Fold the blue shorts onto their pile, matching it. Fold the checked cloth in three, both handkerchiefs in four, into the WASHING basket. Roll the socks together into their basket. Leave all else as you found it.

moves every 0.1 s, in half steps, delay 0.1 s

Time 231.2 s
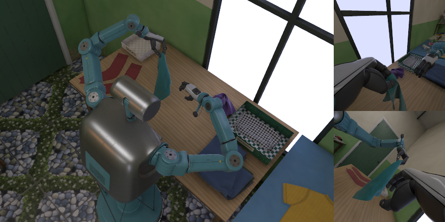C555 R530815502468582548455443568037t515521624i521573626m504573625e578815401 L496780544521583449408499460000t516456622i522443625m504446624e403780553

R513526461500514500500i500501500 L491472500508494503500
R512522464500514500500i500501500m500501500 L492474502505494502500
R511520471500512500500 L492478502505494502500
R508514479500508500500 L494482501
R503508488 L497492499503498501500
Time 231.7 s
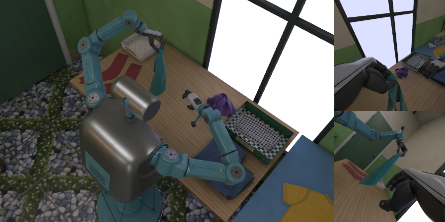C555 R533821494474582551463443573040t515520624i521574626m504575625e578815387 L494774544522586455410500456000t516456622i522443625m504446624e403776552

L500498500
hold
hold
hold
hold
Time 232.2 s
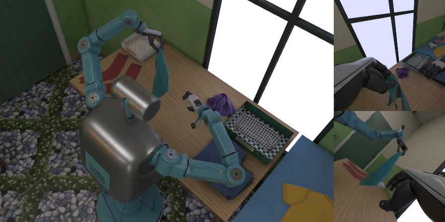C555 R533821493474582551463443573040t515520624i521574626m504575625e578815386 L494774544522587455410500455000t516456622i522443625m504446624e403776552

hold
hold
hold
hold
hold
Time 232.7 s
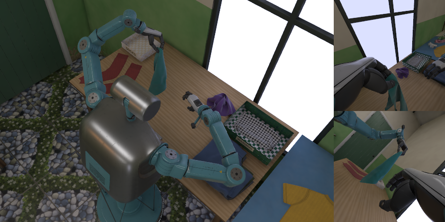C555 R533821493474582551463443573040t515520624i521574626m504575625e578815386 L494774544522587455410500455000t516456622i522443625m504446624e403776552

hold
hold
hold
hold
hold
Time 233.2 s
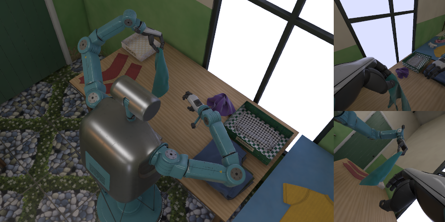C555 R533821493474582551463443573040t515520624i521574626m504575625e578815386 L494774544522587455410500455000t516456622i522443625m504446624e403776552

hold
hold
hold
hold
hold
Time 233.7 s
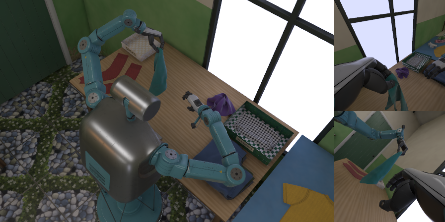C555 R533821493474582551463443573040t515520624i521574626m504575625e578815386 L494774544522587455410500455000t516456622i522443625m504446624e403776552

hold
hold
hold
hold
hold
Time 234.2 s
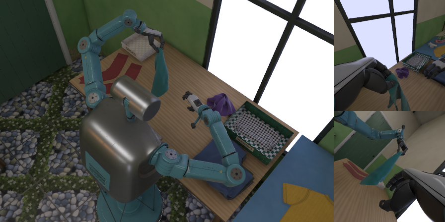C555 R533821493474582551463443573040t515520624i521574626m504575625e578815386 L494774544522587455410500455000t516456622i522443625m504446624e403776552

hold
hold
hold
hold
hold
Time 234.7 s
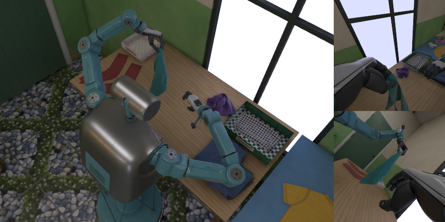C555 R533821493474582551463443573040t515520624i521574626m504575625e578815386 L494774544522587455410500455000t516456622i522443625m504446624e403776552

hold
hold
hold
hold
hold
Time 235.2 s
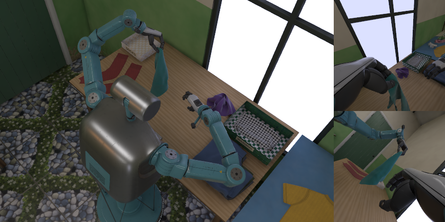C555 R533821493474582551463443573040t515520624i521574626m504575625e578815386 L494774544522587455410500455000t516456622i522443625m504446624e403776552

hold
hold
hold
hold
hold
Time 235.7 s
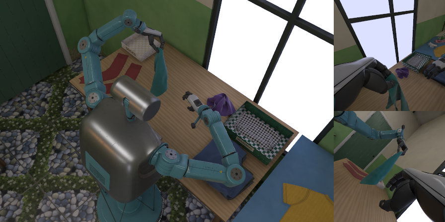C555 R533821493474582551463443573040t515520624i521574626m504575625e578815386 L494774544522587455410500455000t516456622i522443625m504446624e403776552

hold
hold
hold
hold
hold
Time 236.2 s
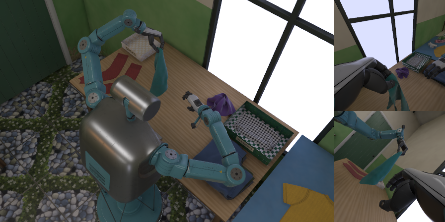C555 R533821493474582551463443573040t515520624i521574626m504575625e578815386 L494774544522587455410500455000t516456622i522443625m504446624e403776552

hold
hold
hold
hold
hold
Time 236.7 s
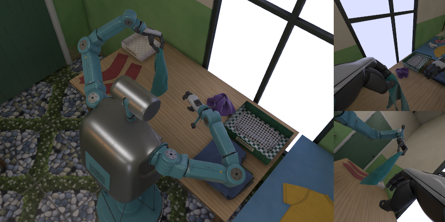C555 R533821493474582551463443573040t515520624i521574626m504575625e578815386 L494774544522587455410500455000t516456622i522443625m504446624e403776552

hold
hold
hold
hold
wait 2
L502500499504504498500
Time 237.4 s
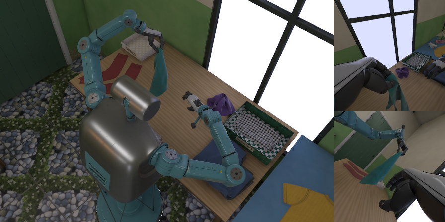C555 R533821493474582551463443573040t515520624i521574626m504575625e578815386 L494774544522587455410500455000t516456622i522443625m504446624e403776552

R503500501 L503502497507508497500
R504500500 L505504496513512494500e495498498
R504500500m500499500 L504504494516516491500
R504500500500502500500 L505502491517518490500
R504500500 L506504493518520492500
